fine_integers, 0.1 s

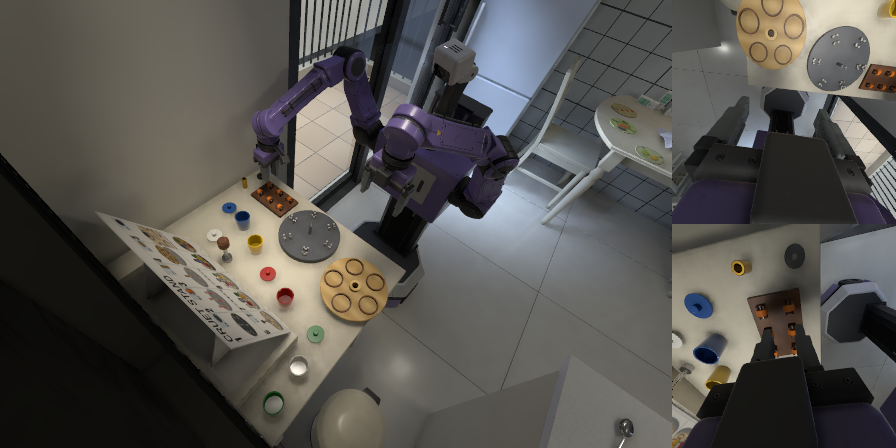R 495 -338 98, 0 0 -100, -100 -7 0, 32. L 482 82 323, 0 0 -100, 0 -100 0, 94. Base. Camera 1000 298 885, -52 -33 -79, -67 73 14
49465,-33830,9782,-22987,21409,14,3181,48206,8183,32342,31414,1,2,9400,0,0,0

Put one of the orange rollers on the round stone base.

48360,-35512,6364,-22994,21422,-11,3181,48217,8204,32341,31416,7,7,9400,3,0,0
